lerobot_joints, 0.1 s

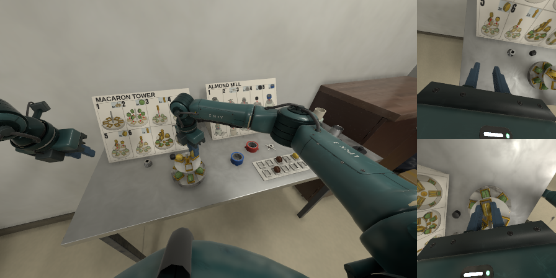R joints 84 10 -86 74 -102 95 119, 521 -23 107, 6 -10 -99, -82 -57 1, 20. L joints 56 67 -42 119 -113 90 43, 477 317 194, 47 -1 -88, 0 -100 1, 30. Torso joints 345. Base. Camera 113 -14 503, 76 -13 -63, -17 -99 0
{"right_j1.pos": 84.4, "right_j2.pos": 9.8, "right_j3.pos": -86.4, "right_j4.pos": 73.7, "right_j5.pos": -101.7, "right_j6.pos": 94.7, "right_j7.pos": 118.6, "right_grip.pos": 18, "left_j1.pos": 56.1, "left_j2.pos": 66.7, "left_j3.pos": -42.4, "left_j4.pos": 119.2, "left_j5.pos": -113.4, "left_j6.pos": 89.6, "left_j7.pos": 43.0, "left_grip.pos": 27, "t1.pos": 344.9, "forward.pos": 0.0, "left.pos": 0.0, "turn_left.pos": 0.0}

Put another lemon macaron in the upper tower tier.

{"right_j1.pos": 84.0, "right_j2.pos": 9.7, "right_j3.pos": -86.7, "right_j4.pos": 73.4, "right_j5.pos": -102.1, "right_j6.pos": 94.2, "right_j7.pos": 118.4, "right_grip.pos": 17, "left_j1.pos": 56.1, "left_j2.pos": 66.7, "left_j3.pos": -42.4, "left_j4.pos": 119.2, "left_j5.pos": -113.4, "left_j6.pos": 89.6, "left_j7.pos": 43.0, "left_grip.pos": 27, "t1.pos": 344.9, "forward.pos": 0.0, "left.pos": 0.0, "turn_left.pos": 0.0}
